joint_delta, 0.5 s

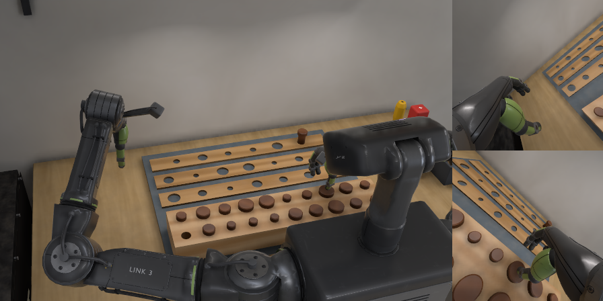R joints 90 49 -90 123 -127 75 -109, 472 -136 108, 4 1 -100, 99 14 4, 46, tips 14 16 124, 24 77 125, 6 77 125, -10 41 66, -22 39 60. L joints 88 69 -53 96 79 -88 18, 498 394 282, 4 0 -100, -99 9 -4, 71, tips 15 -4 124, 23 -89 125, 6 -90 125, -10 -40 66, -22 -39 59. Torso joints 401. Base. Camera -486 434 1035, 75 -23 -61, -27 -96 3

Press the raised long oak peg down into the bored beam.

R510491509443517486461499t500502500i500501500m500502500r500500499l500500499 L500501500500501500499501t500500500i500500500m500500500r500500500l500500500 B500500500
